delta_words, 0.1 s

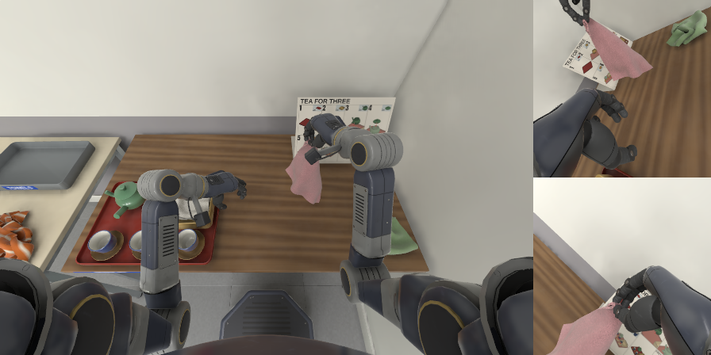R 130 416 427, -12 91 39, -26 -40 88, 0, tips 17 44 122, 24 58 125, 7 55 124, -10 43 56, -22 42 51. L -105 542 300, 8 99 7, -78 10 -62, 45, tips 14 -17 124, 24 -77 125, 6 -77 125, -10 -41 66, -21 -40 59. Base. Head 0 54. Camera 765, 0 81 58, 100 0 0

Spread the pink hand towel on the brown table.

R left 11 up 12 near 6 tipaway 1 ccw 1t502521490i497487495m498489494r500500500l500500500 L right 0 open 1t500500500i500500500m500500500l500500500 B500500500
